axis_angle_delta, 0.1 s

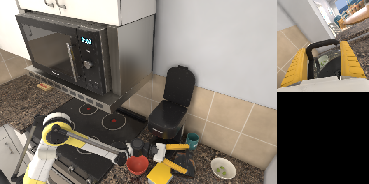R 534 -556 232, 32 -95 -3, -88 -28 -39, 98. Camera -66 -647 1015, 70 44 -56, 54 -84 0

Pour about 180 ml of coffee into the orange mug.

position: 0.8 0.3 0.0; rotation: -0.41 0.91 0.07 3.4; gripper: 8.9
